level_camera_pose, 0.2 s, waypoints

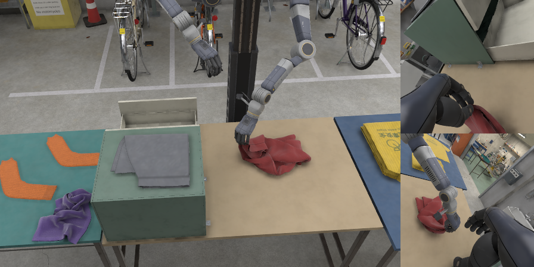R 27 918 1313, 8 100 -6, 80 -10 -60, 60, tips 15 9 124, 21 84 125, 4 85 125, -12 85 121, -28 87 109. L 168 1235 1181, 0 100 0, 66 0 75, 0, tips 15 -45 122, 21 -57 125, 4 -56 124, -12 -53 122, -27 -55 110. Base. Camera 2181, -2 71 70, 100 2 0
R507730578508600494580490440060t500500500i500500500m500500500r500500500l500500500 L542809545500600500566500575000t500500500i500500500m500500500r500500500l500500500 B500500500

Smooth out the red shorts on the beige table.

Rr500501500 L541810545500600500566500575000t502488495i499511496m500502499
